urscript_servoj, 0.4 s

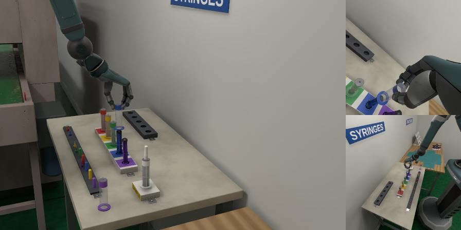R joints 21 31 131 -21 -1, 504 -154 204, 3 -2 -100, 94 -35 3, 15, tips 16 30 124, 23 60 125, 6 59 125. Torso joints 799. Base. Camera -145 -1120 597, 64 69 -34, 74 -67 3
servoj([0.3650, 0.5379, 2.2944, -0.3699, -0.0138])
rq_move(215)
set_thumb([0.016, 0.030, 0.124])
set_index([0.023, 0.060, 0.125])
set_middle([0.006, 0.059, 0.125])
set_torso([0.799])
set_base([0.000, 0.000, 0.0000])

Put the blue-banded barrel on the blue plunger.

servoj([0.3643, 0.5750, 2.2868, -0.3997, -0.0126])
rq_move(255)
set_thumb([0.017, 0.049, 0.118])
set_index([0.022, 0.050, 0.122])
set_middle([0.006, 0.050, 0.121])
set_base([0.000, 0.000, -0.0003])
